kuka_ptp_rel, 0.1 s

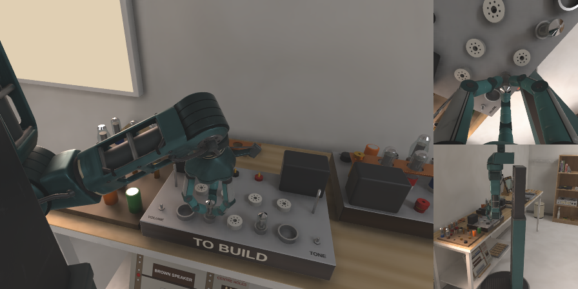R joints 91 -5 121 37 -96 122, 139 -282 102, 0 -1 -100, -92 38 0, 14, tips 0 -15 152, 13 7 152, -14 8 152. Torso joints 762. Base. Camera -251 -203 497, 83 -19 -52, -21 -98 2

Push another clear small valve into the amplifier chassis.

PTP_REL {A1 -0.02, A2 -0.09, A3 -0.66, A4 -0.05, A5 0.62, A6 -0.44}
GRIP(0.0)
